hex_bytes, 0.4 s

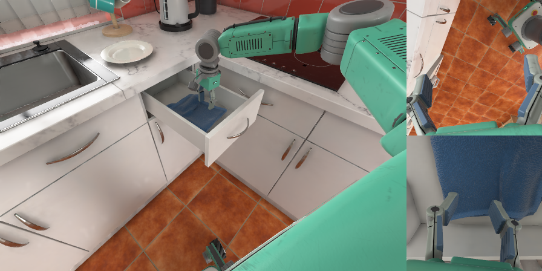R 13 445 558, -4 100 3, -64 -5 77, 46. L -439 134 60, 0 100 0, 100 0 -3, 116. Base. Camera 1259, 0 76 65, 100 0 0

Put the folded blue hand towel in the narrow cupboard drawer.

8037B7A548867F77E1CBD800800800800800800008800800800
